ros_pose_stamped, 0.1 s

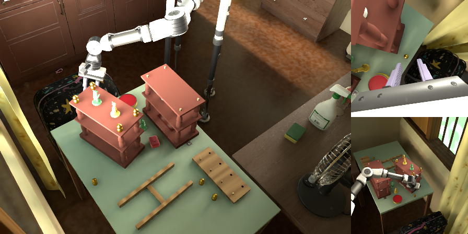R 846 -333 154, 35 -10 -93, 14 -98 15, 40. Base. Camera 1736 261 1276, -60 -12 -79, -26 96 5
pose: {position: {x: 0.8460, y: -0.3335, z: 0.1541}, orientation: {x: 0.979, y: 0.084, z: 0.175, w: 0.064}}
gripper: {position: 0.0403}
base: {forward: 0.0000, left: 0.0000, turn_left: 0.000}

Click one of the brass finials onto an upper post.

pose: {position: {x: 0.8465, y: -0.3319, z: 0.0912}, orientation: {x: 0.983, y: 0.056, z: 0.172, w: 0.007}}
gripper: {position: 0.0404}
base: {forward: 0.0001, left: 0.0001, turn_left: 0.000}
